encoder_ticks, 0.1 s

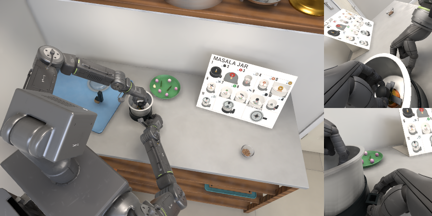R joints 29 5 -65 75 -11 -40 109, 524 131 24, 17 68 -71, 97 -25 0, 16, tips 13 23 104, 20 51 105, 6 52 105, -8 36 47, -18 35 43. L joints 85 51 -120 94 82 -20 3, 534 208 82, -1 0 -100, -72 69 1, 17, tips 12 -23 104, 21 -53 105, 4 -52 105, -8 -34 48, -18 -33 44. Torso joints 796. Base. Camera 43 -269 1082, 45 31 -83, 62 -78 5
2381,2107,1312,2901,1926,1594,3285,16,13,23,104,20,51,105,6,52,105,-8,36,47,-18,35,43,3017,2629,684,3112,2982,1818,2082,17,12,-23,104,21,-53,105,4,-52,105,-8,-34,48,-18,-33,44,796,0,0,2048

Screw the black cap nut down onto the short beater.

2380,2105,1313,2897,1923,1595,3287,1,17,42,98,19,42,102,5,42,100,-8,37,47,-18,35,43,2911,2618,848,2992,3358,1657,1459,2,14,-42,98,18,-41,101,4,-41,100,-8,-35,48,-18,-34,44,798,0,0,2048
